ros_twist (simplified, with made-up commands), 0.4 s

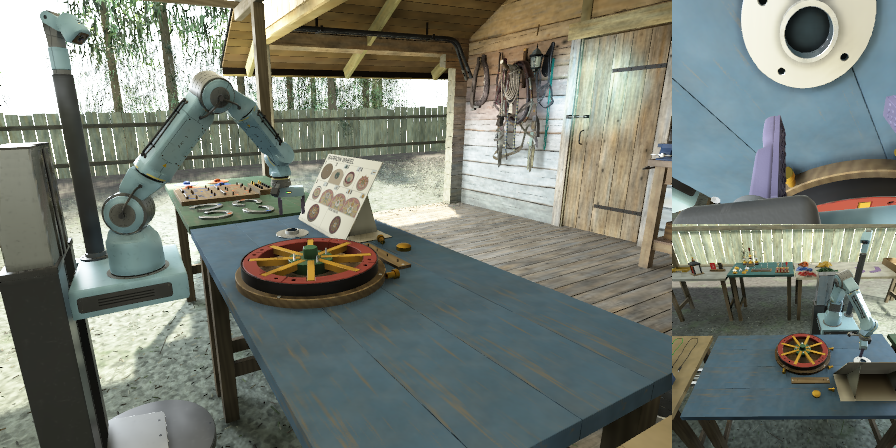R 536 74 97, 0 0 -100, 95 -32 0, 65. Base. Camera 94 -1268 413, 42 87 -25, 90 -44 -3

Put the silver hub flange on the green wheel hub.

twist: {linear: {x: 0.000, y: 0.018, z: -0.035}, angular: {x: 0.01, y: 0.02, z: 0.05}}
gripper: {position: 0.065}
cmd_vel: {linear: {x: 0.000, y: 0.000}, angular: {z: 0.000}}
